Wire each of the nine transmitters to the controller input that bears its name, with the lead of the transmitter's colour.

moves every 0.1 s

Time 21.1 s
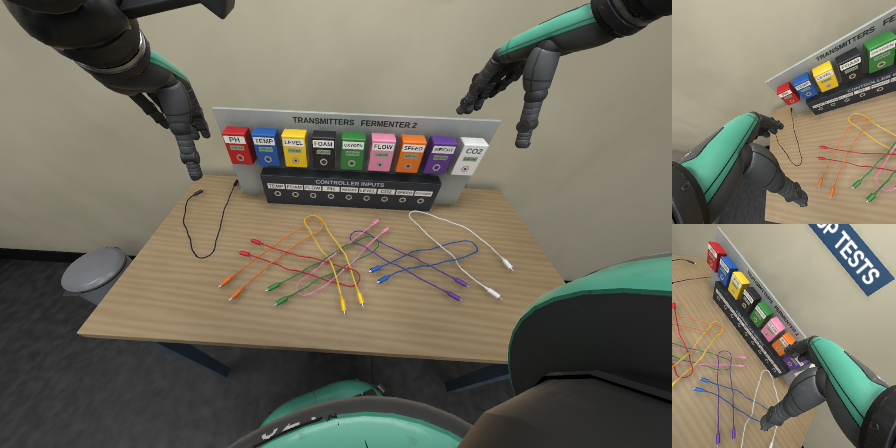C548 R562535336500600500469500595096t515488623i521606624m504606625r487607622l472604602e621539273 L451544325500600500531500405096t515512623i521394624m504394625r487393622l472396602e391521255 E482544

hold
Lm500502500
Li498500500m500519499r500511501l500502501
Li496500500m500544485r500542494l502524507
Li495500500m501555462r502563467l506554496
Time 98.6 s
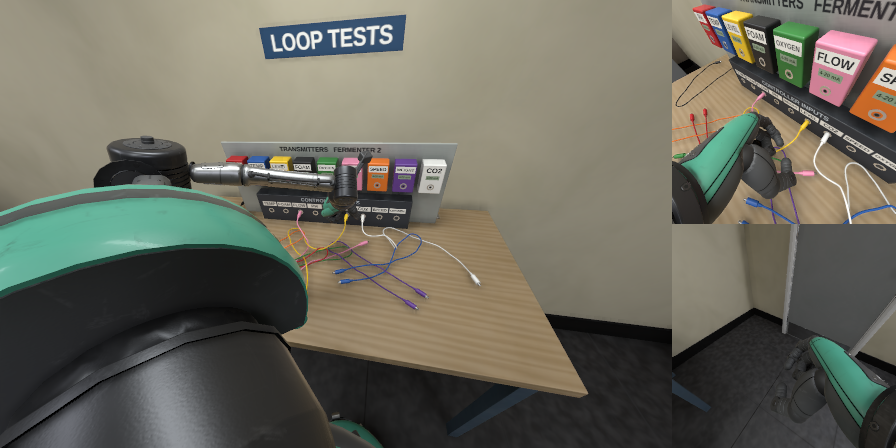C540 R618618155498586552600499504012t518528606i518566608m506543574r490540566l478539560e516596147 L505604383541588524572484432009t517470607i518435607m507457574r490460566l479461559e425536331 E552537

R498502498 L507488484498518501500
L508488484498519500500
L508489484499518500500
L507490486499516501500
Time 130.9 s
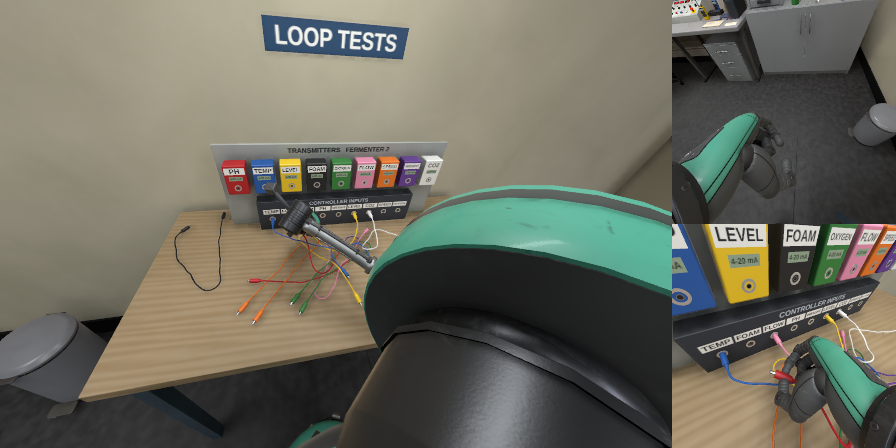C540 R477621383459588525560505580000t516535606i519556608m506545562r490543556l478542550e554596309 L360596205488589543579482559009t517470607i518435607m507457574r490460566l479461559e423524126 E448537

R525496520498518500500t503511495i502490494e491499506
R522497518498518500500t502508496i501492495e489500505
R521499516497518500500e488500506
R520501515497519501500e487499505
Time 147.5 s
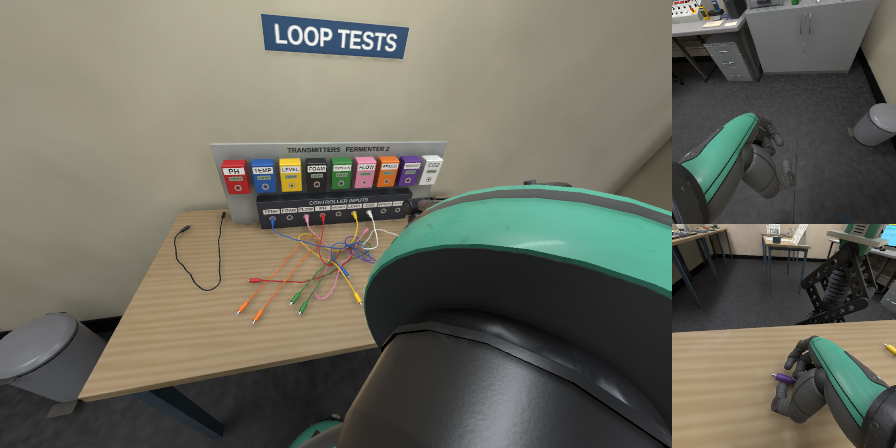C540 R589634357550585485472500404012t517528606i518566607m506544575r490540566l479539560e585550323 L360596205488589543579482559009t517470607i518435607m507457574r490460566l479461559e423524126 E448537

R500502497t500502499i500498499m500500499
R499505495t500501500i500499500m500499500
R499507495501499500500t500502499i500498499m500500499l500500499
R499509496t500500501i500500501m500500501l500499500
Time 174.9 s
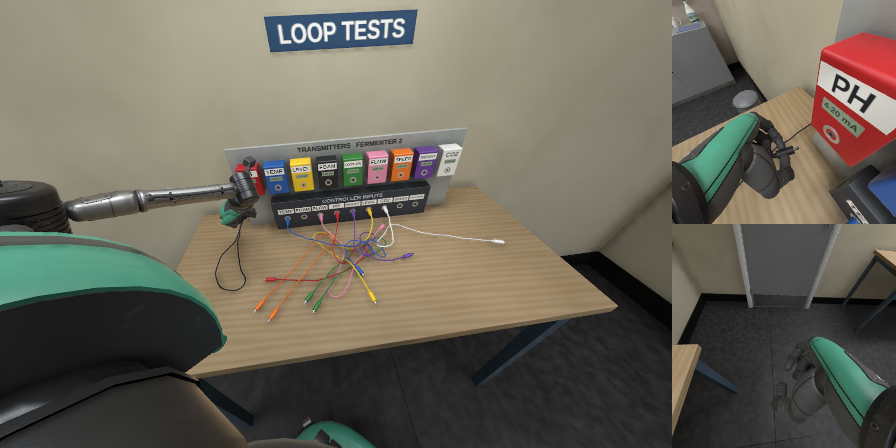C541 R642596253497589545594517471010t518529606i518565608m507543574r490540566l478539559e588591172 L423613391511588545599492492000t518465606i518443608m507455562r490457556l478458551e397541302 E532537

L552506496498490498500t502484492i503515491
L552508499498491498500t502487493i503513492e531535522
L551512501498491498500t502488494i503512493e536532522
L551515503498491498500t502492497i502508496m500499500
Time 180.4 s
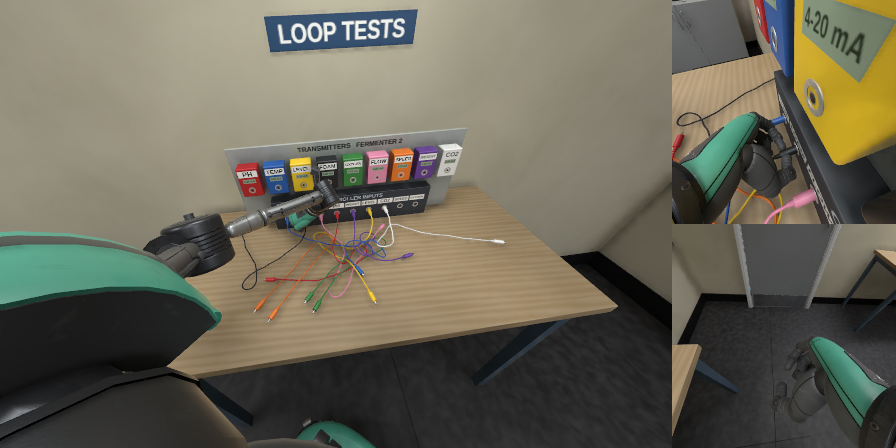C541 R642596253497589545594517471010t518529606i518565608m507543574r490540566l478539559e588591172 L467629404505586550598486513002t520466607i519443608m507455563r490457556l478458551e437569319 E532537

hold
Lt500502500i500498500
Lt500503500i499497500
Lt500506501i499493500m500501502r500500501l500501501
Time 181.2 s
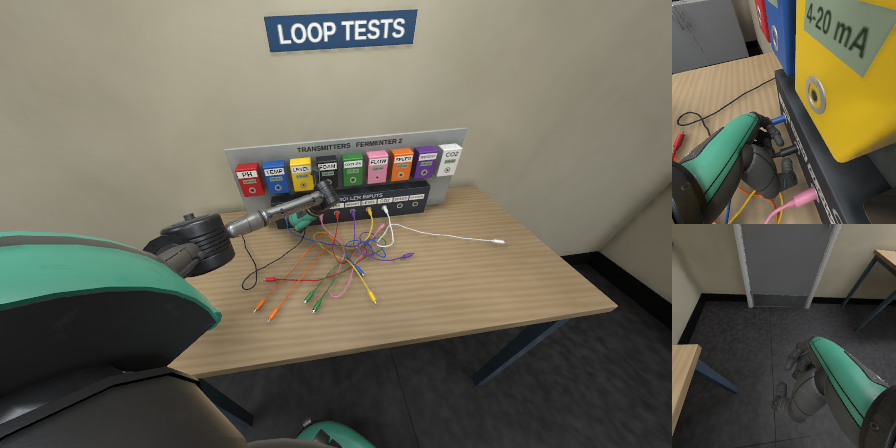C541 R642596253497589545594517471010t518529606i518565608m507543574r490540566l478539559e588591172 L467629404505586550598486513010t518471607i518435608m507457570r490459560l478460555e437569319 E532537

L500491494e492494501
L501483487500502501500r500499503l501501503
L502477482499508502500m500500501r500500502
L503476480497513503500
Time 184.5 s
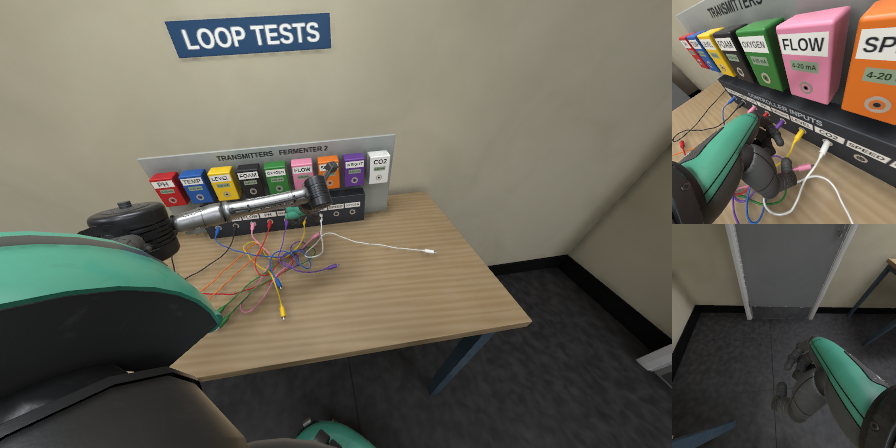C541 R641596253497589545594518471010t518529606i518565608m507543574r490540566l478539559e586591171 L474613388516593533589501454009t518470606i518435608m506457574r490460566l478461560e416559315 E532537

hold
hold
hold
hold
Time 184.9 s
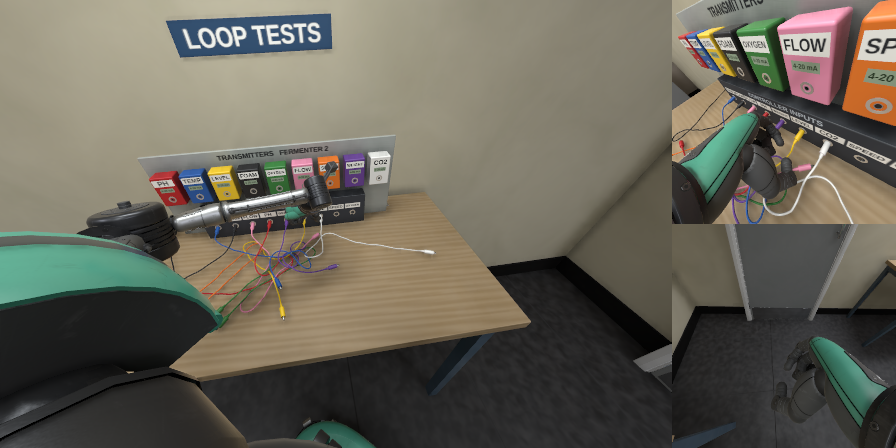C541 R642595253498589545594517471010t518529606i518565608m507543574r490540566l478539559e589591172 L474613388517593533589500454009t518470606i518435608m506457574r490460566l478461560e418559315 E532537

hold
hold
hold
hold
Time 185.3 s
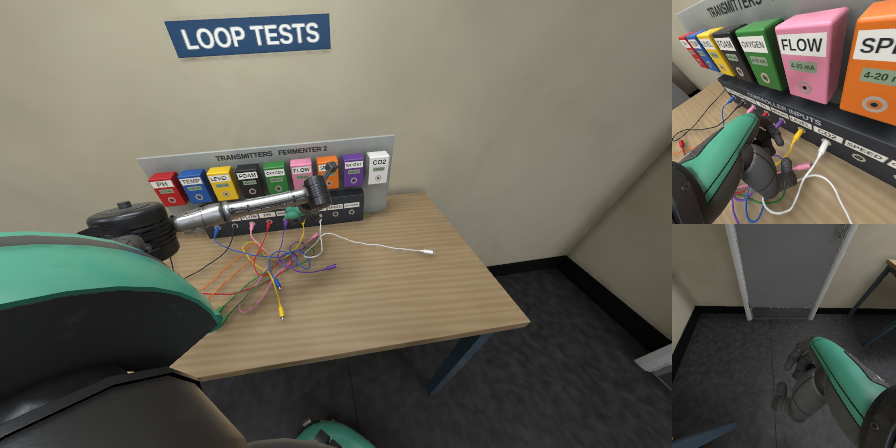C541 R641596253497589545594517471010t518529606i518565608m507543574r490540566l478539559e587591172 L474613388516593533589501454009t518470606i518435608m506457574r490460566l478461560e417559315 E532537

E503500
E519500
E545500
E569500
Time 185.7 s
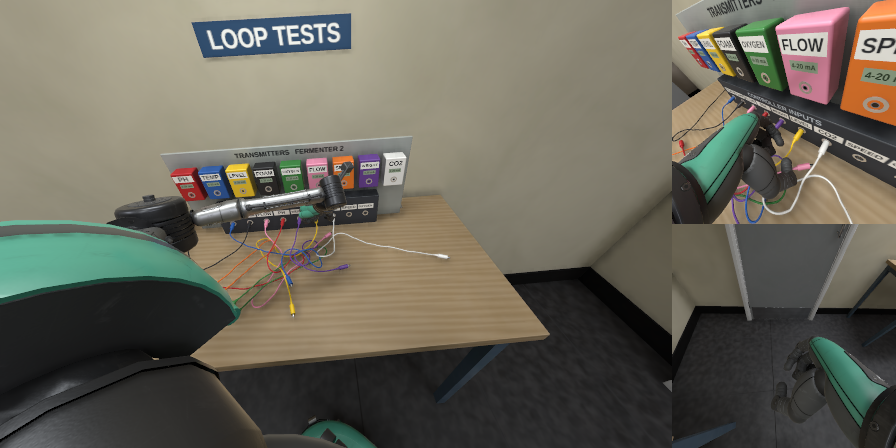C541 R643596239502589545591517462010t518529606i518565608m507543574r490540566l478539559e582591163 L490613390520593532584501446009t518470606i518435608m506457574r490460566l478461560e427559323 E538537

E574500
E556500
hold
hold
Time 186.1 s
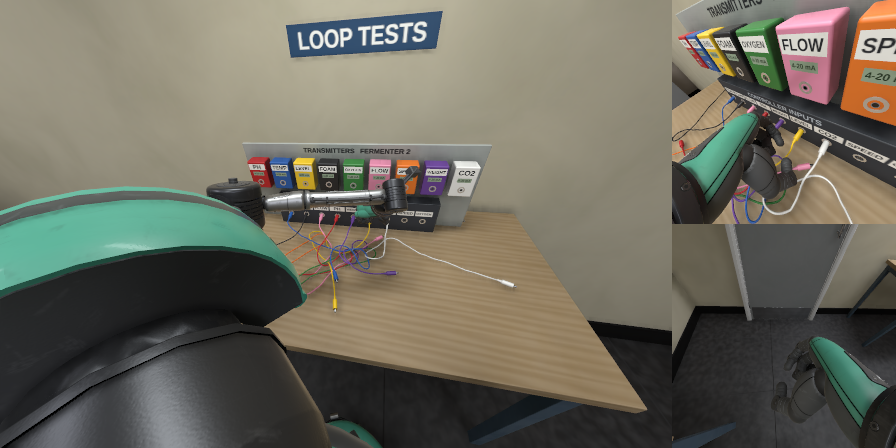C540 R642596207512589543580517442010t518529606i518565608m507543574r490540566l478539559e565592147 L527614389526593526570501428009t518470606i518435608m506457574r490460566l478461560e450560338 E551537

hold
hold
hold
hold
L499508499
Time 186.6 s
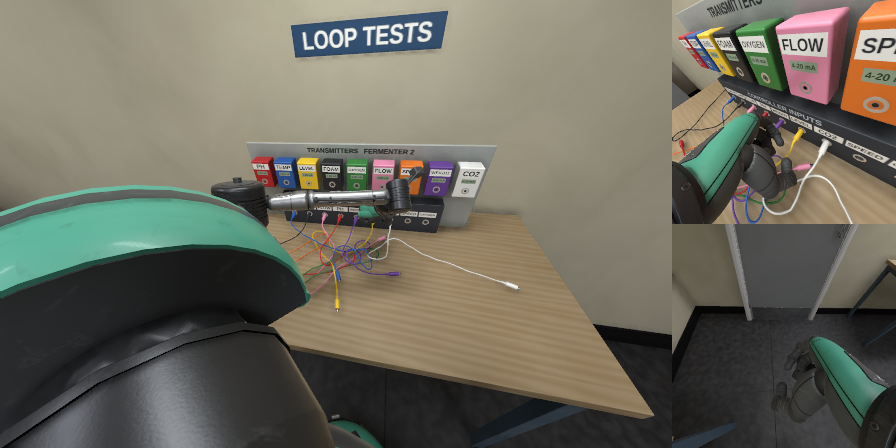C540 R642596206512589543580517442010t518529606i518565608m507543574r490540566l478539559e565592146 L529614388527593526569501428009t518470606i518435608m506457574r490460566l478461560e451560338 E551537

L499518499
L499527499
L499530499
L499526499
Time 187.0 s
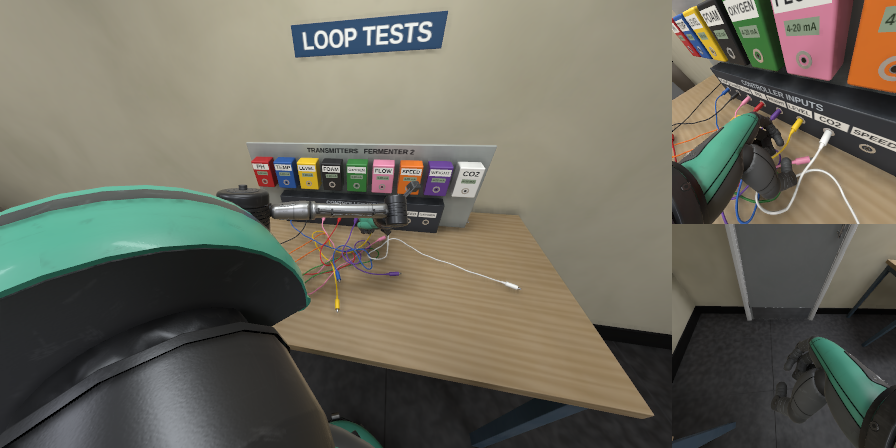C540 R642596206512589543579517442010t518529606i518565608m507543574r490540566l478539559e564592146 L528625388527593526569500428009t518470606i518435608m506457574r490460566l478461560e452563337 E551537

L500519499
L500510500
hold
hold
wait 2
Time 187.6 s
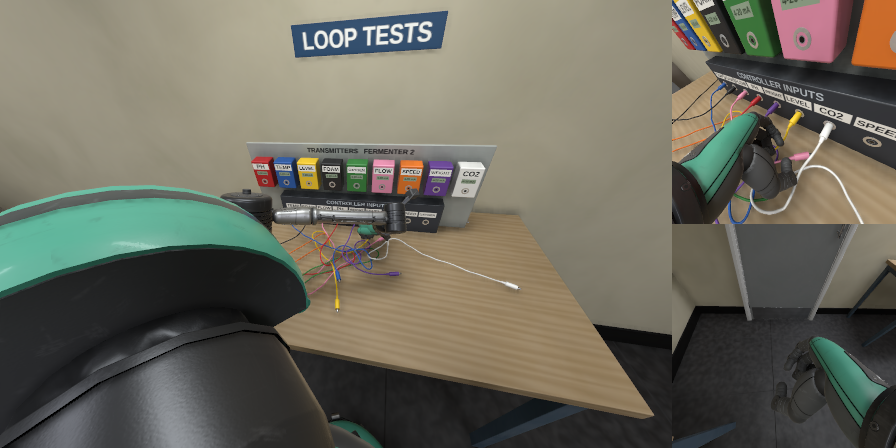C540 R642596206512589543579517442010t518529606i518565608m507543574r490540566l478539559e565592146 L528629388527593526569500428009t518470606i518435608m506457574r490460566l478461560e453565336 E551537

L499500502t500498500i500503500
L499501503t500498499i500503498
L499503504500501500500t500499500i500502499
L499505503t500498499i501503499
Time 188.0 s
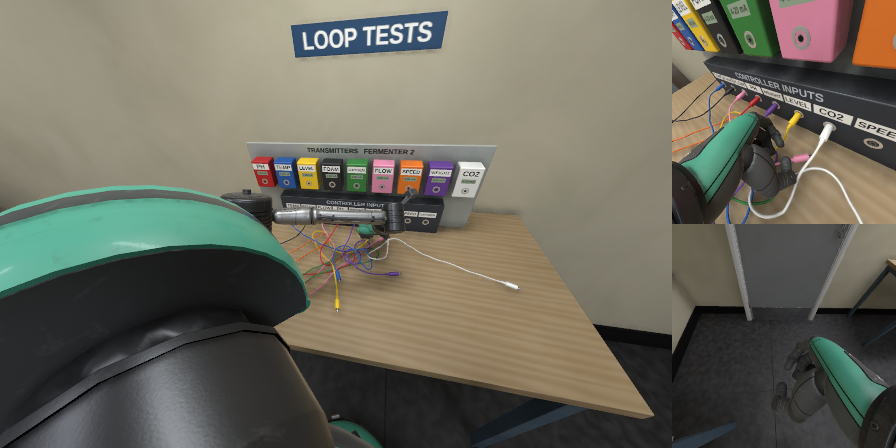C540 R642596206512589543579517442010t518529606i518565608m507543574r490540566l478539559e565592146 L528630389527593526568500427007t518469606i518437607m506457574r490460566l478461560e453565336 E551537

L499508504500501500500t500495498i501505498m500500497r500500497l501500497
L499510503t500500501i500500501m500500501r500500501l501500500
L500513502r500500501l500500501
L500516501
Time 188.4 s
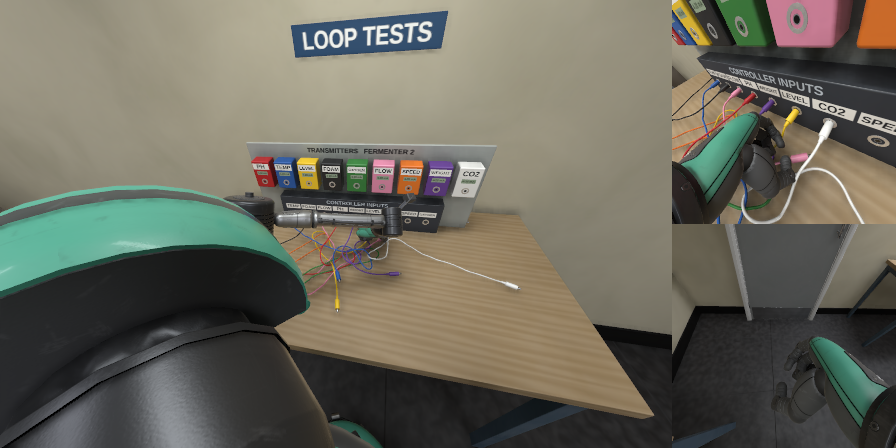C540 R642596206512589543579517442010t518529606i518565608m507543574r490540566l478539559e565592146 L528634390527593526568500427005t518467606i518438608m506457574r490460566l479461559e454566336 E551537

L500518500
L499517499
L500514499
L500510500i499499500
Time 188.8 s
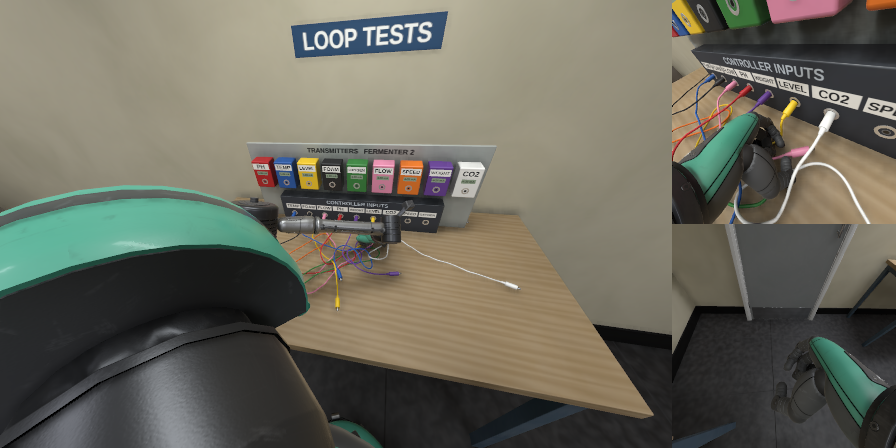C540 R642596206512589543579517442010t518529606i518565608m507543574r490540566l478539559e565592147 L528640391527593526568501427006t518468607i518438607m506457574r490460566l478461560e455569335 E551537

L500508499
Lt500497500i500502501
Lt500495500i500504501
hold
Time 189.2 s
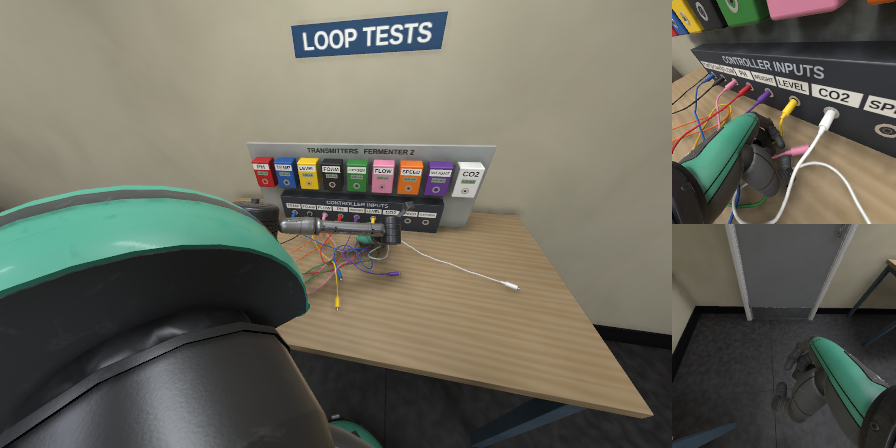C540 R642596206512589543579517442010t518529606i518565608m507543574r490540566l478539559e565592147 L528640391527593527568501427003t518466607i519439607m506457574r490460566l478461560e455569335 E551537

Li500504501
Li500504501
Lt500499499i500499500
Lt499498499
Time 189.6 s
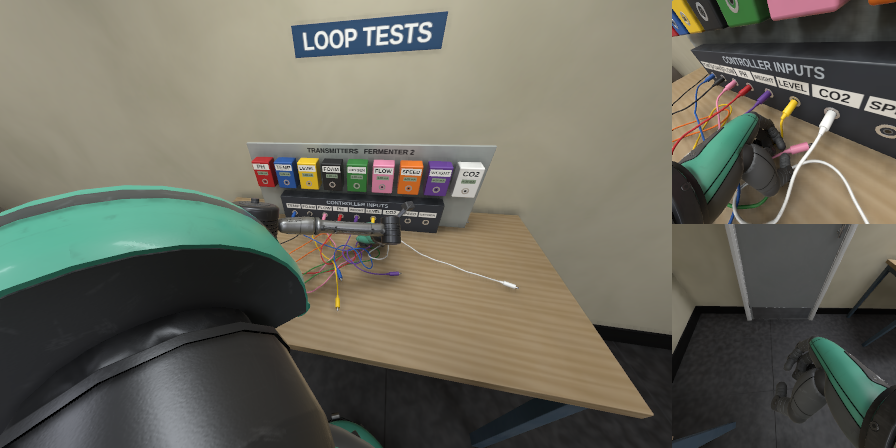C540 R642596206512589543579517442010t518529606i518565608m507543574r490540566l478539559e565592147 L528640391527593527568501427000t518463606i519441607m506457575r490460566l478461560e455569335 E551537

Lt499497500
Li499499501
Lt500497500i499499501
Lt500496500
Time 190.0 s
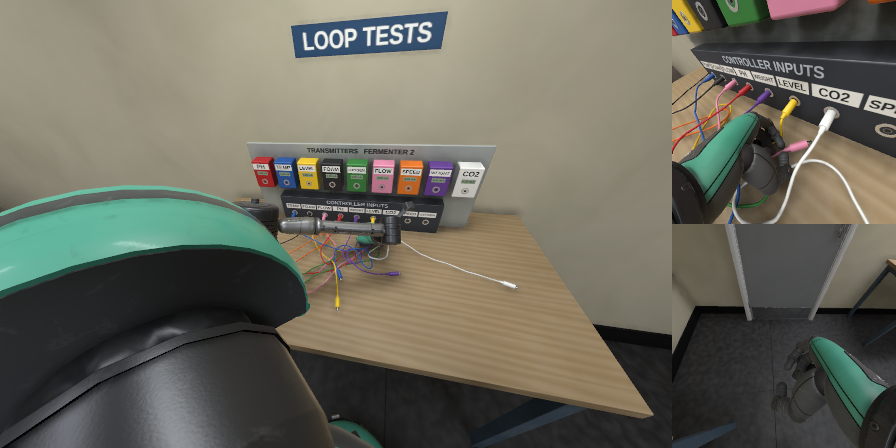C540 R642596206512589543579517442010t518529606i518565608m507543574r490540566l478539559e565592147 L528640391527593527568501427000t517460607i519440607m506457575r490460566l478461560e455569335 E551537

Li499499501
Lt500497500
Lt500497500
Lt500497500
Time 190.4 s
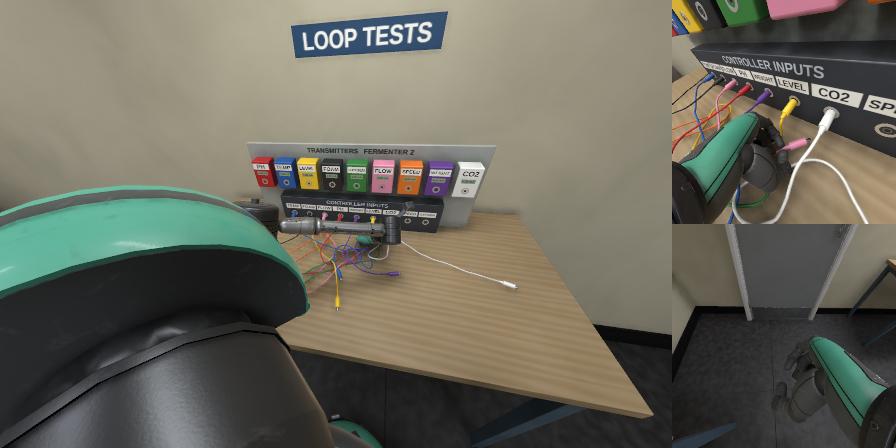C540 R642596206512589543579517442010t518529606i518565608m507543574r490540566l478539559e565592147 L528640391527593527568501427000t517457607i518439607m506457575r490460566l478461560e455569335 E551537

Lt500496500
Lt501497497i500503499m500500499r500500499l501500499
Lt501497497i500504499m500500498r500500498l501500498
Lm500500497r500500497
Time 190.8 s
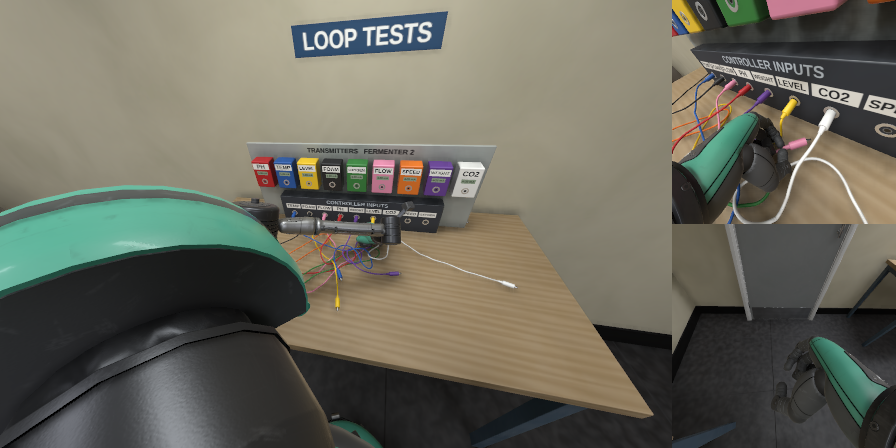C540 R642596206512589543579517442010t518529606i518565608m507543574r490540566l478539559e565592147 L528640391527593527568501427000t517456606i518440606m506457573r490460564l479461558e455569335 E551537

Ll500500498
Lm500500498
hold
Lr500499499
L500503498
L498497495e495494502
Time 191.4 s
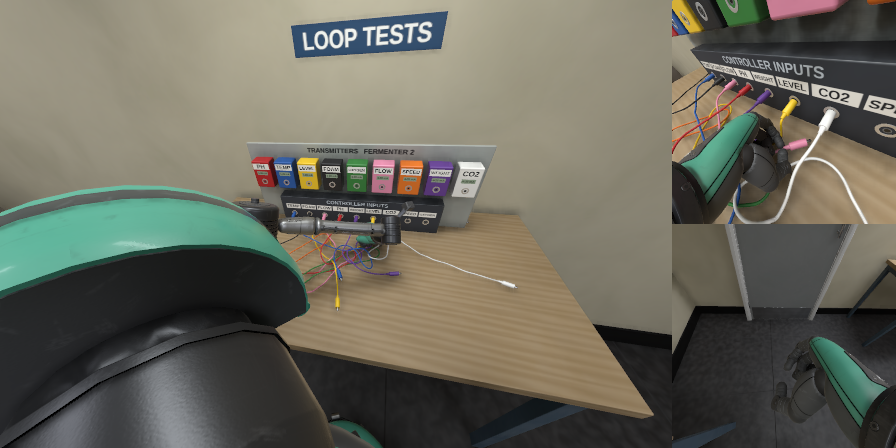C540 R642596206512589543579517442010t518529606i518565608m507543574r490540566l478539559e565592147 L528640390527593526568501427000t517456606i518440606m506457571r490459563l479461557e455569335 E551537

L496491490
L495486482
L495484474
L498485470
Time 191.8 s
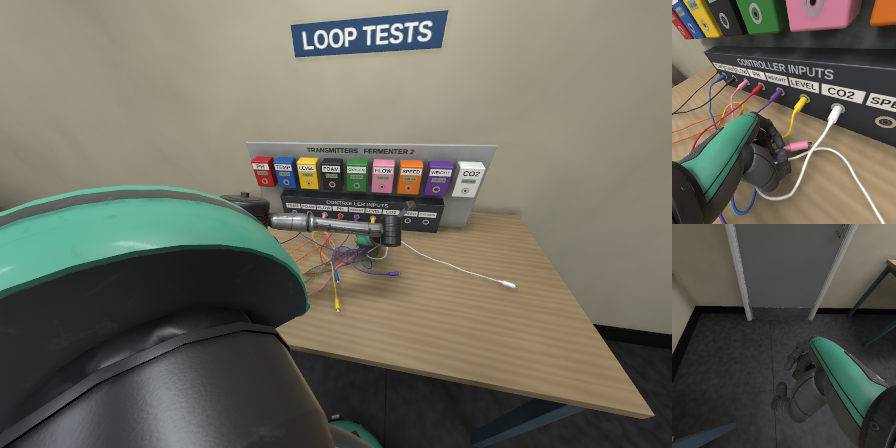C540 R642596206512589543580517442010t518529606i518565608m507543574r490540566l478539559e565592146 L526634382527593526568501427000t517456606i518440607m506457571r490459563l479461557e451566335 E551537

L502488469
L509491470
L515493472
L521497475t501496498i501504499m500500499l500499499
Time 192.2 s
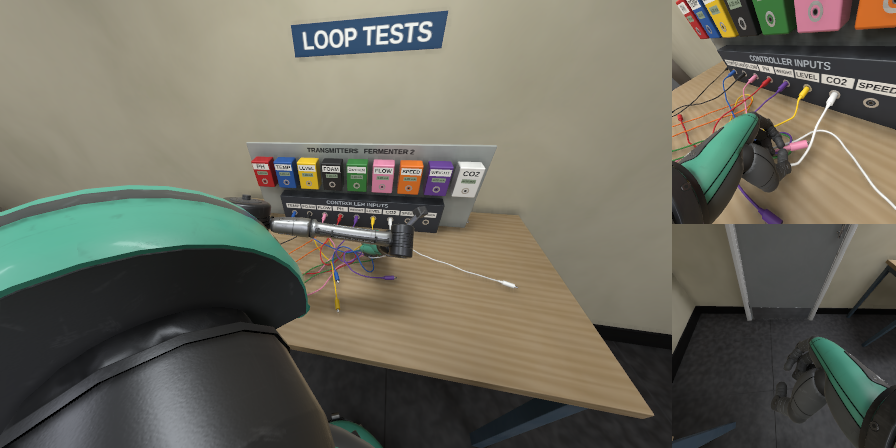C540 R642596206512589543579517442010t518529606i518565608m507543574r490540566l478539559e565592146 L530631370527593526568500427000t517455606i518440607m506457571r490459563l479461557e451567335 E551537

L525500479t501497498i501503499e522510499
L528506484
L528511488t501496497i501504498
L521516494i500504498
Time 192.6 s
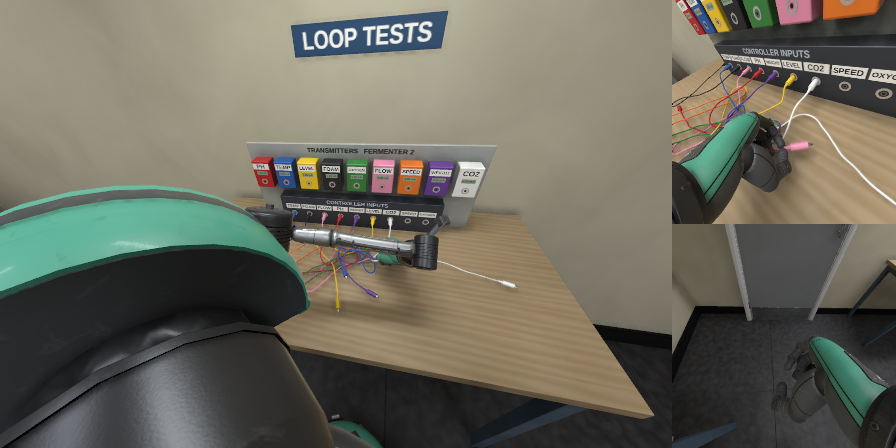C540 R642596206512589543579517442010t518529606i518565608m507543574r490540566l478539559e565592146 L541634363527593526568500427000t518455606i519440607m506457570r490459562l478460556e462572334 E551537

L514517498t501495497i500505498r500500499
L507515500t501494497
L503512500i501505498m500500499
L501507500t501499498i501503498m500500501r500500501
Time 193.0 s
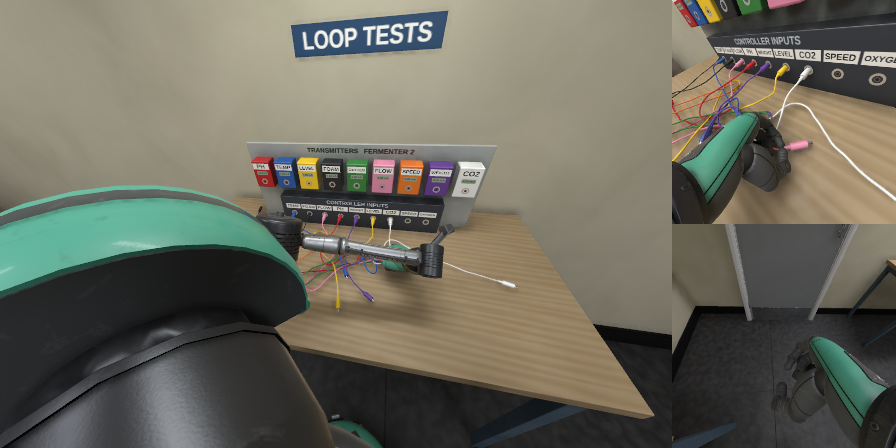C540 R642596206512589543580517442010t518529606i518565608m507543574r490540566l478539559e565592146 L544640363527593526568500427000t517455606i518440607m506457569r490459562l478460556e466576332 E551537

Lt500509500i500498500m500500502r500500502l500500502
Lt500515501i499495501m500499504
Lt500515502i499495501m500500503r500500502
Lm500500502r500500502l500500501
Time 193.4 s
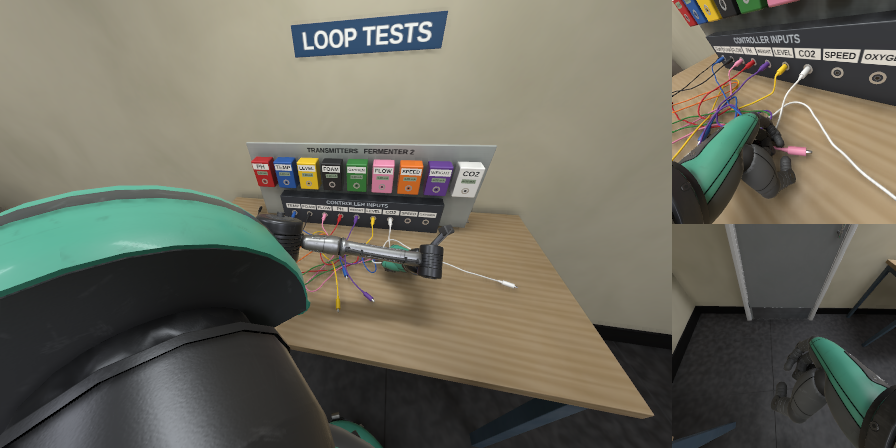C540 R642596206512589543579517442010t518529606i518565608m507543574r490540566l478539559e565592146 L544640363527593526568500427008t517470607i518436608m506457573r490459564l478460558e466576332 E551537

Lt500503500m500500501
Lm500500501r500501501
L500499500r500501501l501501501
L500494500
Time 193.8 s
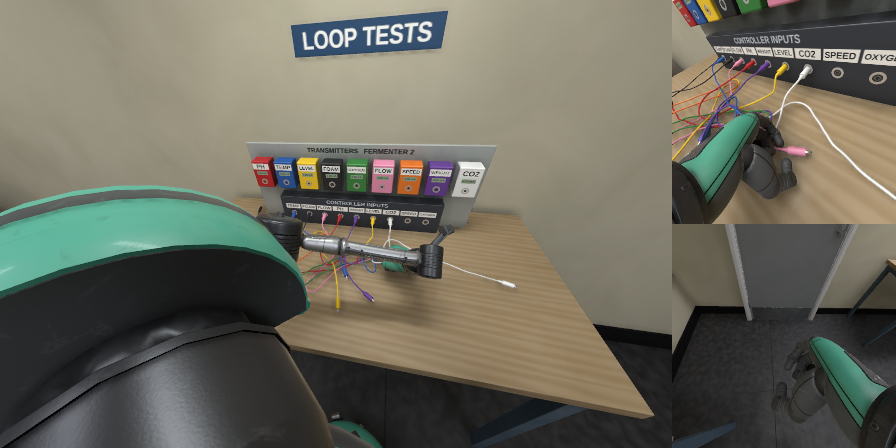C540 R642596206512589543579517442010t518529606i518565608m507543574r490540566l478539559e565592146 L544640363527593526568500427010t517471607i518435608m506457574r490460566l479461559e466576332 E551537

L500488500
L501485499
L502485497
L504487495
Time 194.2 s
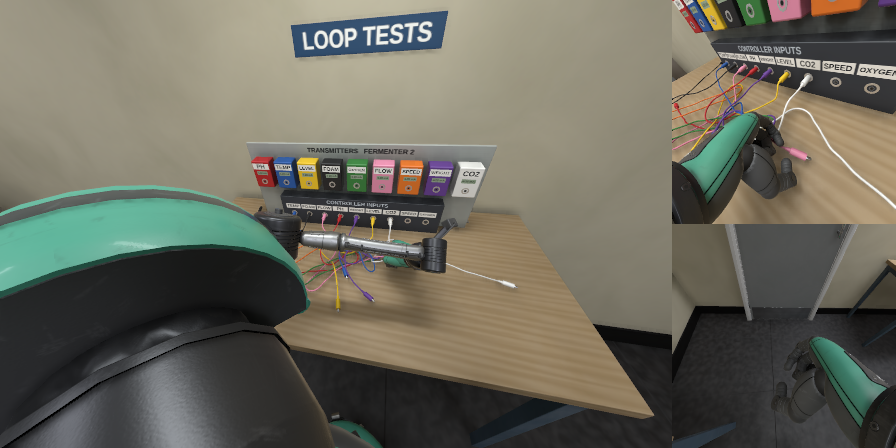C540 R642596206512589543579517442010t518529606i518565608m507543574r490540566l478539559e565592146 L545634363527593526568500427010t518471607i518435608m506457574r490460566l479461559e466575332 E551537

L504491496
L503495497
hold
hold
hold
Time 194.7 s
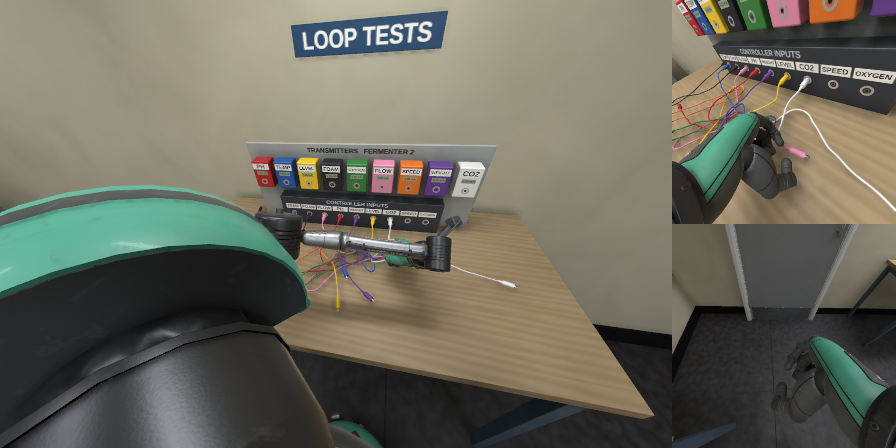C540 R642596206512589543579517442010t518529606i518565608m507543574r490540566l478539559e565592146 L546632362527593526568500427010t518471607i518435608m506457574r490460566l479461559e467575333 E551537

L500492501500503499500
L500484501500506499500e492489506
L499483502501511498500
L499488502502515498500
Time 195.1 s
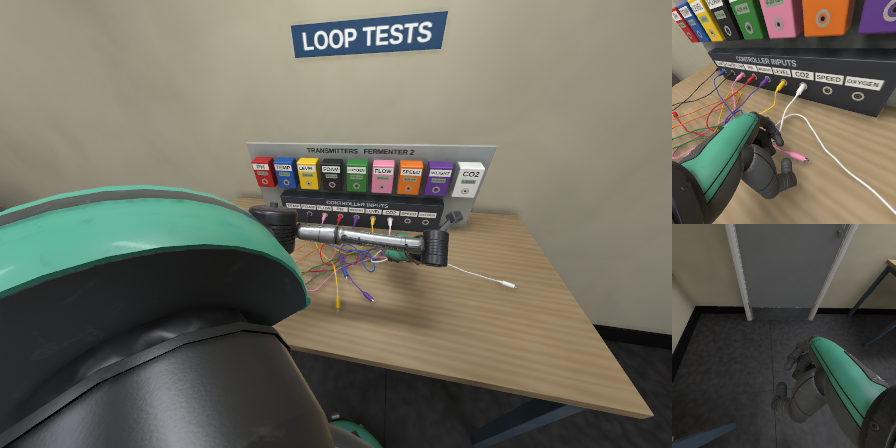C540 R642596206512589543580517442010t518529606i518565608m507543574r490540566l478539559e564592146 L546628362531592524561500421010t518471607i518435608m506457574r490460566l479461559e463571334 E551537

L499494502502518497500
L499496503502519497500
L499498503502519497500
L500500503501519496500
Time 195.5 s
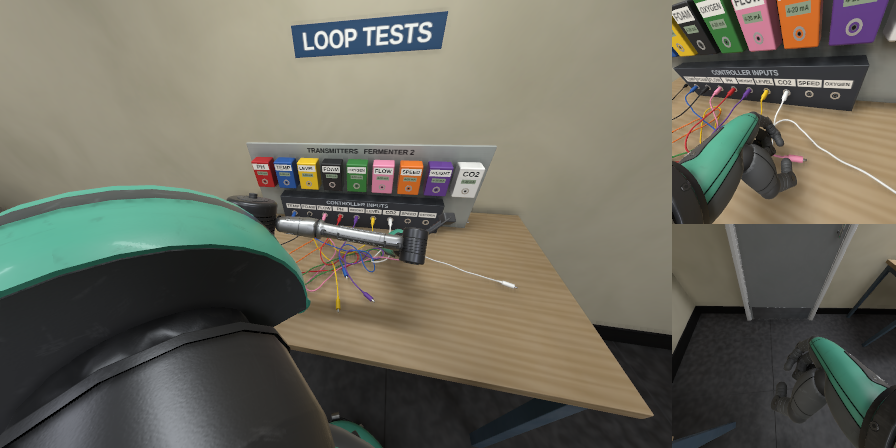C540 R642596206512589543580517442010t518529606i518565608m507543574r490540566l478539559e564592146 L546626363540590517538500408010t518471607i518435608m506457574r490460566l479461559e453566336 E551537

L500502503501519496500
L499503503501518496500t500501500i500499500
L499504504501518496500
L500506504501518496500
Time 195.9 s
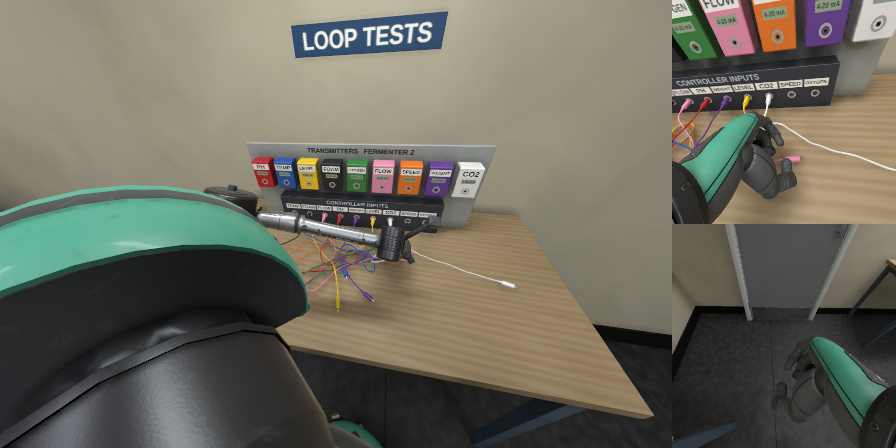C540 R642596206512589543580517442010t518529606i518565608m507543574r490540566l478539559e564592146 L546627364548588506512500401011t518471607i518434608m506457574r490460566l479461559e445561336 E551537

L500507503500517497500
L500509502500514497500
L500512502500508498500
L500515501500503499500
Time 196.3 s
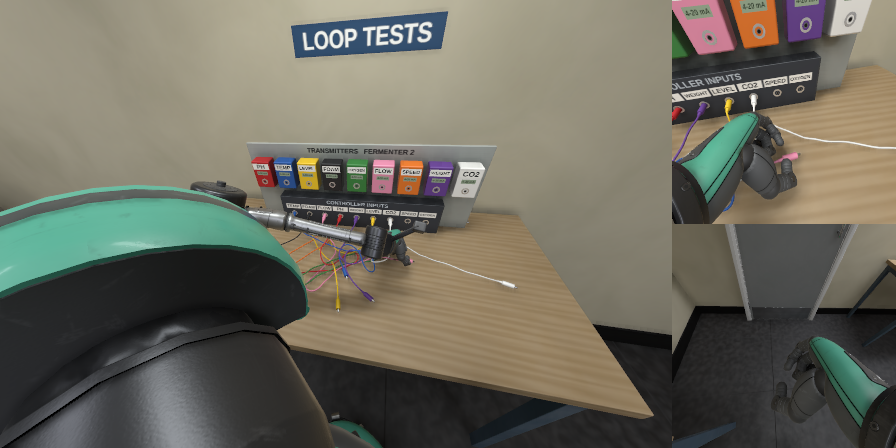C540 R642596206512589543580517442010t518529606i518565608m507543574r490540566l478539559e565592146 L546631364551586496493500400011t517472607i518434608m506457574r490460566l479461559e441559335 E551537

L500510501
hold
hold
hold
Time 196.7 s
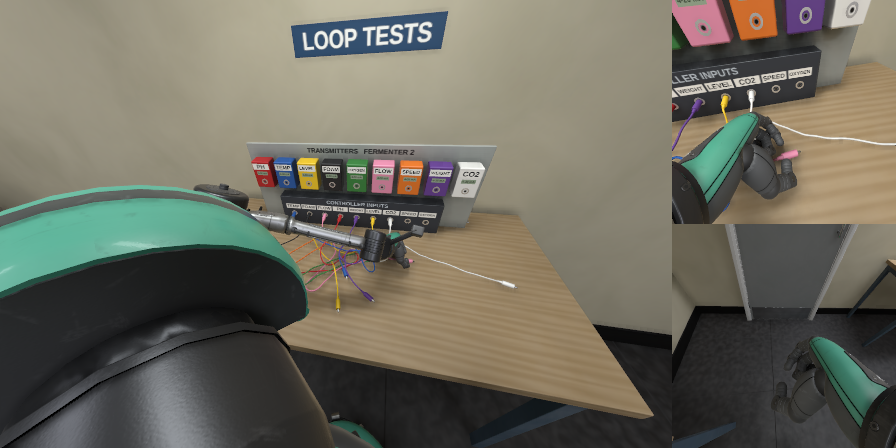C540 R642596206512589543579517442010t518529606i518565608m507543574r490540566l478539559e564592146 L546634364551586496492500400011t517472607i518434608m506457574r490460566l479461559e441560335 E551537

L503503502500501500500t500499500i500501500e504499502
L505506504500502500500
L506509504500502500500
L504511502499502500500
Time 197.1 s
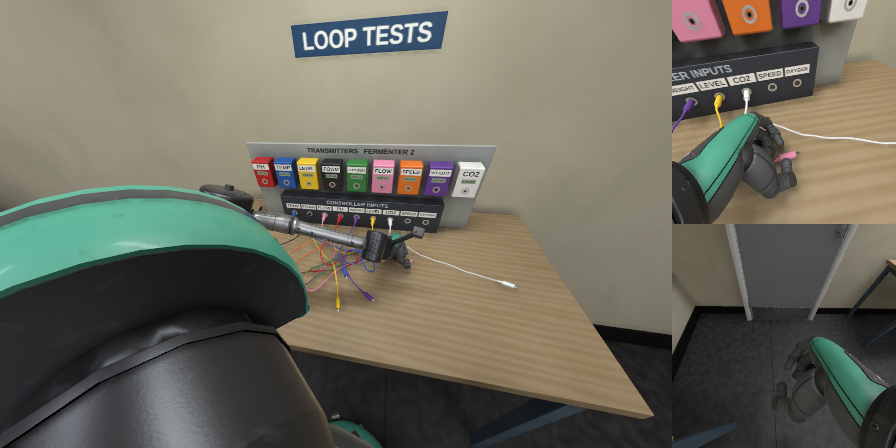C540 R642596206512589543579517442010t518529606i518565608m507543574r490540566l478539559e564592146 L548637365551586495490500401010t518471607i518435608m506457574r490460566l479461559e443561335 E551537

L502512501
L500511501
L500509500
L500506499
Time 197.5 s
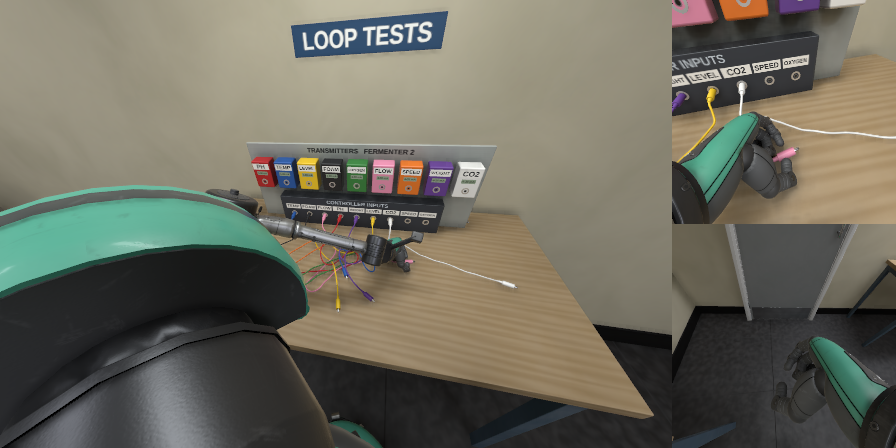C540 R642596206512589543580517442010t518529606i518565608m507543574r490540566l478539559e565592146 L549641366551586494489499401010t518471607i518435608m506457574r490460566l479461559e445563335 E551537

hold
hold
Lt500498500i500503500
Lt500496500i501505500
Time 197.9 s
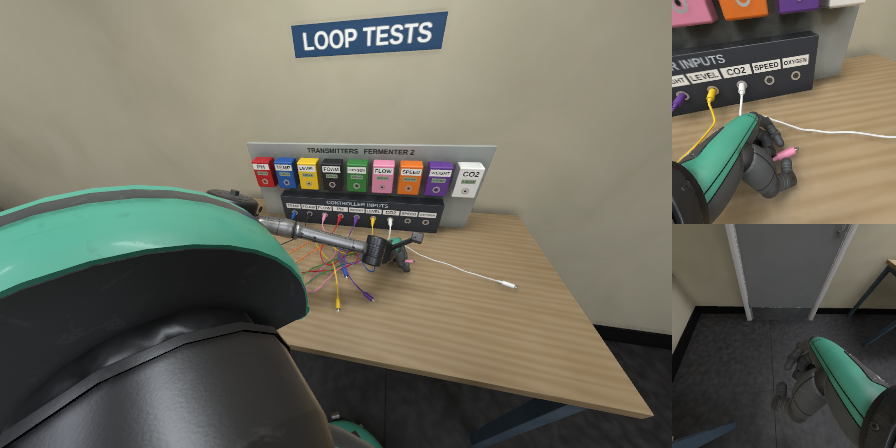C540 R642596206512589543580517442010t518529606i518565608m507543574r490540566l478539559e565592146 L549641366551586494489500401008t518470607i518436608m506457574r490460566l479461559e445563335 E551537

Li501505500
Lt500497500i501505500
Li500505500
Lt499498500i500505500
